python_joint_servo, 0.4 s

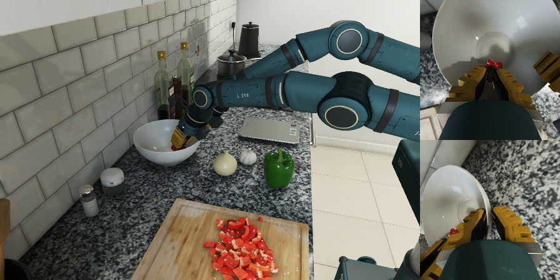R joints -11 68 -15 59 -27 19 62, 824 -115 79, 62 -1 -78, -47 -80 -37, 6. L joints -11 80 2 31 -27 44 -3, 832 0 91, 48 -12 -87, -39 -92 -9, 8. Torso joints 185. Camera 536 730 549, 23 -83 -50, -96 -27 1
right.servo_j([-0.200, 1.186, -0.263, 1.026, -0.467, 0.333, 1.091])
right.gripper.move(0.006)
left.servo_j([-0.198, 1.402, 0.042, 0.543, -0.467, 0.775, -0.049])
left.gripper.move(0.008)
torso.move(0.185)

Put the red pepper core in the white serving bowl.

right.servo_j([-0.202, 1.182, -0.267, 1.035, -0.467, 0.319, 1.096])
right.gripper.move(0.000)
left.servo_j([-0.193, 1.441, 0.038, 0.522, -0.467, 0.753, -0.046])
left.gripper.move(0.002)
